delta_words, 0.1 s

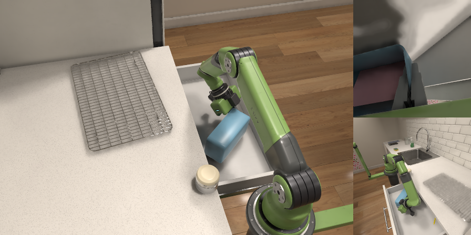R 236 942 738, 55 73 -41, 60 0 80, 2. Camera 1748, 0 77 64, 100 0 0

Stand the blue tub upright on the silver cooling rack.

R left 4 up 10 away 3 tipaway 7 tipleft 8 close 2
